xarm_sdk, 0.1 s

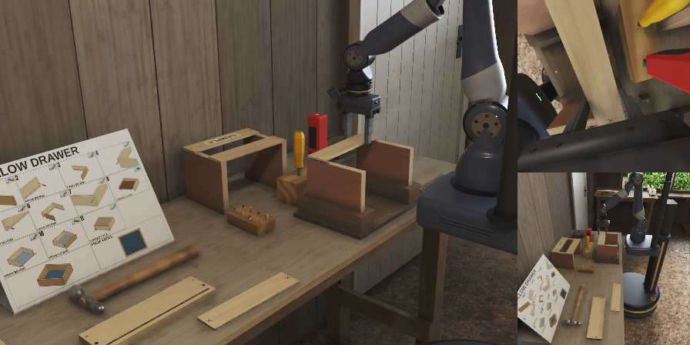R 391 74 177, 0 0 -100, 100 -3 0, 55. Base. Camera -505 1462 714, 63 -69 -36, -75 -66 -3
arm.set_servo_cartesian([391.4, 74.2, 177.4, -180.0, 0.0, 88.5])
arm.set_gripper_position(424)
base.move(0.0, 0.0, 0.0)

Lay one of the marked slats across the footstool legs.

arm.set_servo_cartesian([390.1, 73.3, 176.1, -180.0, 0.0, 88.5])
arm.set_gripper_position(347)
